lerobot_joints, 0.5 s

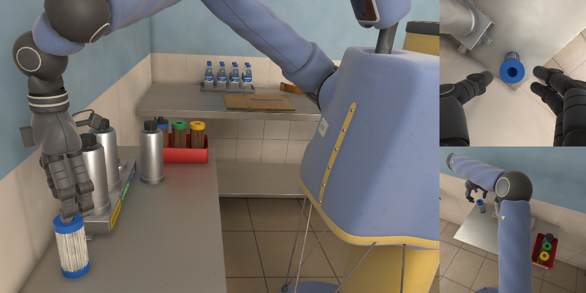R joints 127 -10 -120 72 -67 45 47, 790 248 169, -1 -1 -100, -58 82 0, 65, tips 0 -45 176, 15 43 178, -15 43 178. Torso joints 463. Base. Camera 583 807 511, -13 -91 -39, -99 12 5
{"j1.pos": 126.6, "j2.pos": -10.0, "j3.pos": -119.9, "j4.pos": 72.4, "j5.pos": -66.6, "j6.pos": 45.2, "j7.pos": 46.5, "grip.pos": 43, "thumb_x.pos": 0.0, "thumb_y.pos": -44.7, "thumb_z.pos": 176.2, "index_x.pos": 15.2, "index_y.pos": 43.1, "index_z.pos": 177.9, "middle_x.pos": -15.2, "middle_y.pos": 42.8, "middle_z.pos": 177.8, "t1.pos": 462.9, "forward.pos": 0.0, "left.pos": 0.0, "turn_left.pos": 0.0}

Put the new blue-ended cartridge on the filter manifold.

{"j1.pos": 126.1, "j2.pos": -9.6, "j3.pos": -119.6, "j4.pos": 73.0, "j5.pos": -66.1, "j6.pos": 44.0, "j7.pos": 47.1, "grip.pos": 43, "thumb_x.pos": 0.0, "thumb_y.pos": -44.2, "thumb_z.pos": 176.2, "index_x.pos": 15.2, "index_y.pos": 43.0, "index_z.pos": 178.0, "middle_x.pos": -15.2, "middle_y.pos": 43.2, "middle_z.pos": 177.8, "t1.pos": 462.9, "forward.pos": 0.0, "left.pos": 0.1, "turn_left.pos": 0.0}
